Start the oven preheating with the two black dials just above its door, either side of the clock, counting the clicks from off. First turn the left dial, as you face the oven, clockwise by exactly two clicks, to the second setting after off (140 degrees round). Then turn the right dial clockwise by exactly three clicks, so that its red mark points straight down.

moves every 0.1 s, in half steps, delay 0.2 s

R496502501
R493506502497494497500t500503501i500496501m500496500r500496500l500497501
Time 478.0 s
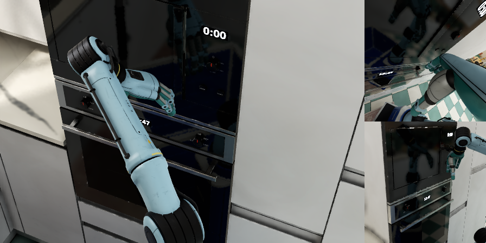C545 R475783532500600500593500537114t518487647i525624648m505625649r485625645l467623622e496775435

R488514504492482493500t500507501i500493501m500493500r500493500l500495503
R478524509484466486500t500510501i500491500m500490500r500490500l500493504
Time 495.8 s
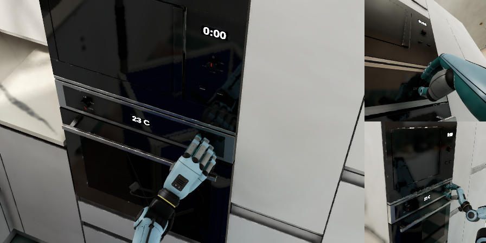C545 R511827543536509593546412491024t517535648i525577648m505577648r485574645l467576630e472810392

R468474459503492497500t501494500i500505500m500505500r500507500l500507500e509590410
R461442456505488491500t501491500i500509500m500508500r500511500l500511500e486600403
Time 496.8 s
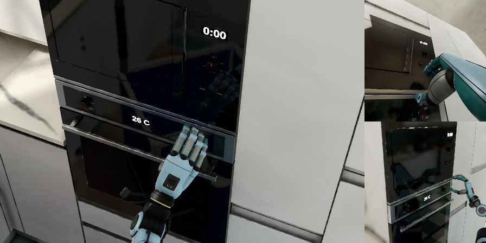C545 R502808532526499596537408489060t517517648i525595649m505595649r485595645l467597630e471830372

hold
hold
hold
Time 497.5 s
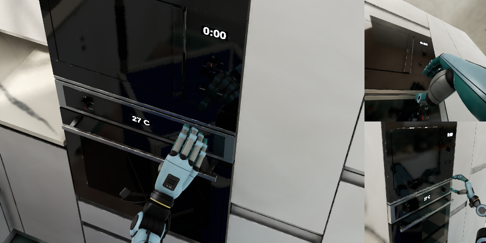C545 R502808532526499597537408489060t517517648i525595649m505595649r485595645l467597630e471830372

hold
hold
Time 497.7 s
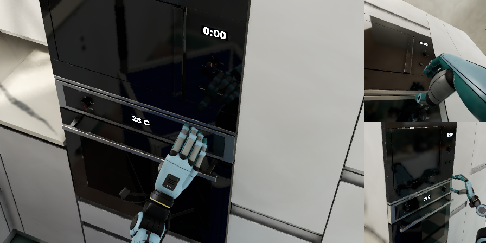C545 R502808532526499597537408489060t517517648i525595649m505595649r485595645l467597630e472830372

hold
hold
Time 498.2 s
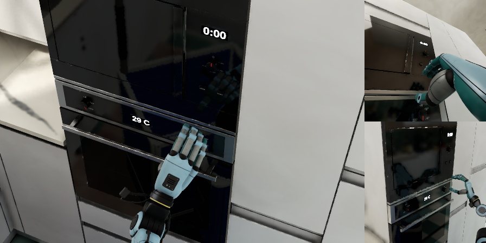C545 R502808532526499597537408489060t517517648i525595649m505595649r485595645l467597630e472830372

hold
hold
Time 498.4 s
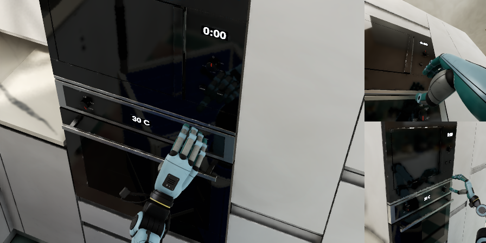C545 R502808532526499597537408489060t517517648i525595649m505595649r485595645l467597630e472830372

hold
hold
hold
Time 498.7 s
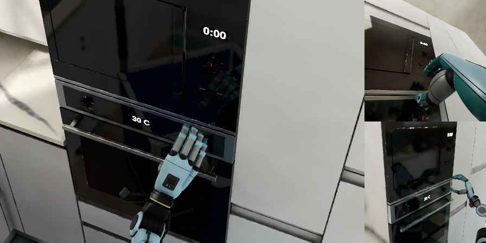C545 R502808532526499597537408489060t517517648i525595649m505595649r485595645l467597630e472830372

hold
hold
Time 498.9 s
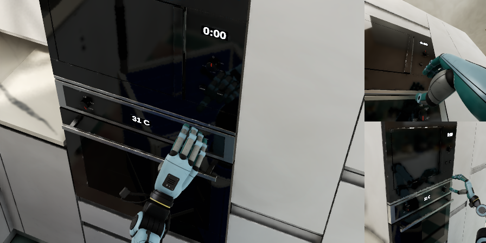C545 R502808532526499597537408489060t517517648i525595649m505595649r485595645l467597630e472830372

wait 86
R489502502
hold
hold
hold
hold
hold
hold
hold
hold
hold
hold
hold
hold
hold
hold
hold
hold
hold
hold
hold
hold
hold
hold
hold
hold
hold
hold
hold
hold
hold
hold
hold
hold
hold
hold
hold
hold
hold
hold
hold
hold
hold
hold
hold
hold
hold
hold
hold
hold
hold
done
